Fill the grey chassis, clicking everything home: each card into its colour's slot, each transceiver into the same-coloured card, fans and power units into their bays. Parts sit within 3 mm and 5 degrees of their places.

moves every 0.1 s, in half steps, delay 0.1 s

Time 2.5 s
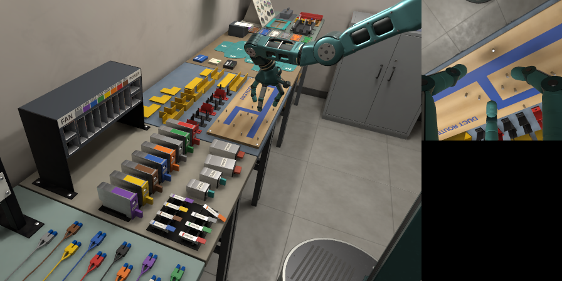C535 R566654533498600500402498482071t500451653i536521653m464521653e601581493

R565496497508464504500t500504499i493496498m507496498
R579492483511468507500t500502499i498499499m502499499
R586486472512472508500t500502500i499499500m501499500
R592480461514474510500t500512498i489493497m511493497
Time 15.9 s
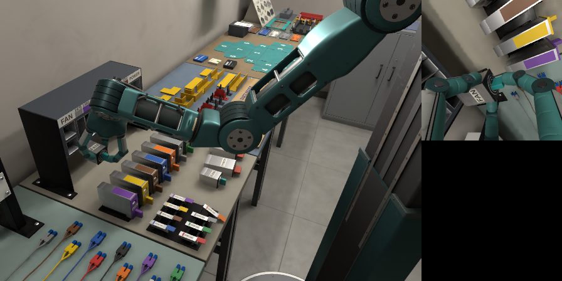C535 R441633415474596511510514402036t500474652i522513651m476514652e522592392

R503500501m530480480
Rm530480480
R491500505499498498500i472483483m530480480
R477500513499494496500m530480480
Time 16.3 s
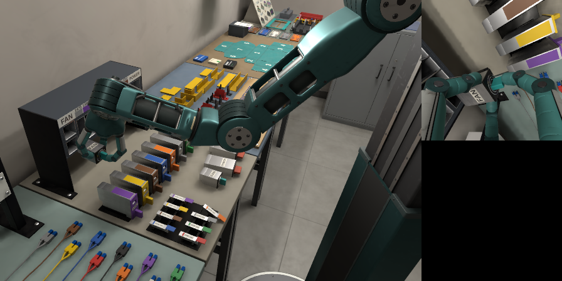C535 R440633416474596511510514402036t500474652i522513651m476514652e522592392

R466500517498494494500m530480480
R466502517496496495500m530480480
R469500514m531480480
R473498512500498500500i476486486m531479480
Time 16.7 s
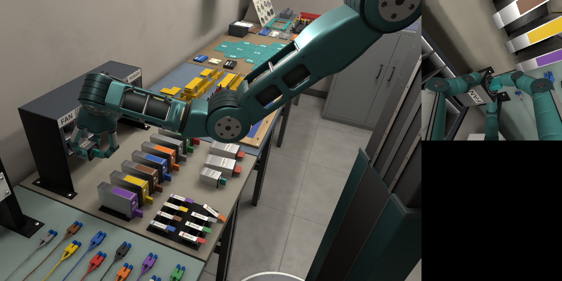C535 R434633419477597509514512402034t500474651i519511650m476514652e516587394

R471498513m531479480
R467498514m531479479
R473498512m530479479
R485500506m530479479
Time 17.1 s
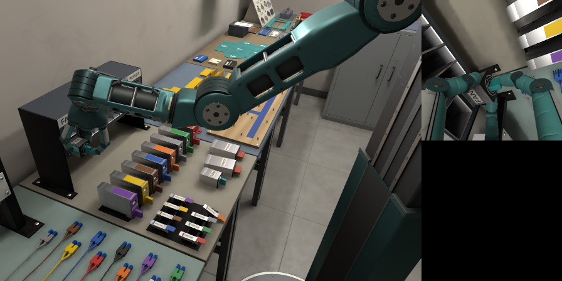C535 R428633422477597508515512402034t500474651i519511650m476514652e510581396

Rm530478479
R502498499m530478479
Rm530478479
Rt500513495i488493494m516488492
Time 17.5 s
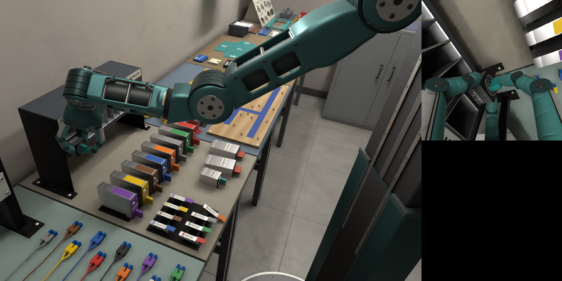C535 R426633422477597508515512402034t500474651i519511650m476514652e508578396

Rt500501500i499500500m501500500
Rt500499500i501500500m499500500
Rt500499500i501501500m499500500
Rt500499499i501501499m499500499
Rt500498500i502501500m499501500
Rt500493500i508504501m495503500
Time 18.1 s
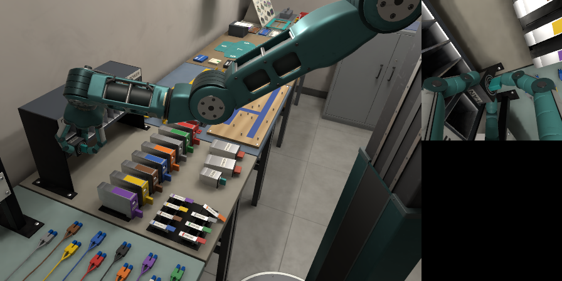C535 R426633422477597509515512402040t500471652i521512651m474515652e508579396

Ri508505501
Rt500496500i507504501m497502500
hold
R513500495
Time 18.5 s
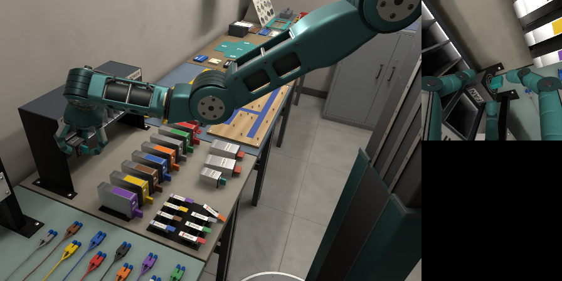C535 R426633422477597509515512402053t500465652i529517652m469518652e508579396

R535500485
R552502479501504502500
R559504480505508507500
R550508490509516514500
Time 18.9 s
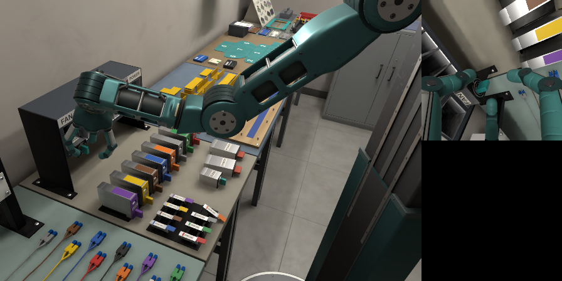C535 R434633419476597510513513402054t500465652i530517652m469518652e514585395

R532510499511522519500
R517510506512524521500
R514512508512526521500
R514514508512526521500
